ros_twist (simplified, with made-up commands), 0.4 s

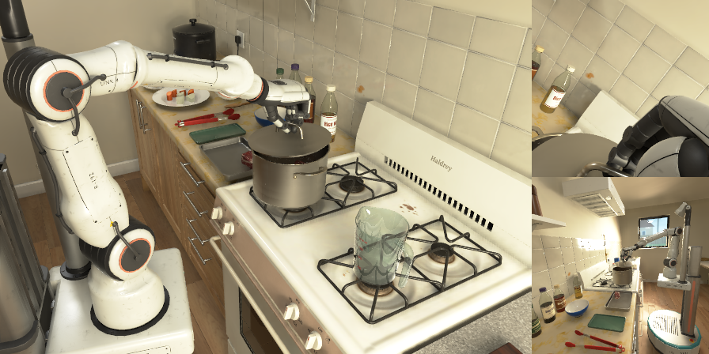R 521 319 268, 29 19 -94, 85 40 35, 0, tips 21 59 175, 33 72 176, 8 71 176, -14 61 79, -31 60 72. Base. Camera 164 -775 793, 22 83 -51, 97 -25 0

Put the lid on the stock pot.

twist: {linear: {x: 0.037, y: 0.078, z: -0.042}, angular: {x: 0.09, y: 0.07, z: 0.00}}
gripper: {position: 0.000}
thumb: {thumb_x: 0.000, thumb_y: -0.004, thumb_z: 0.005}
index: {index_x: 0.000, index_y: 0.000, index_z: 0.000}
middle: {middle_x: 0.000, middle_y: 0.000, middle_z: 0.000}
ring: {ring_x: 0.000, ring_y: 0.000, ring_z: 0.000}
little: {little_x: 0.000, little_y: 0.000, little_z: 0.000}
cmd_vel: {linear: {x: 0.000, y: 0.000}, angular: {z: 0.000}}
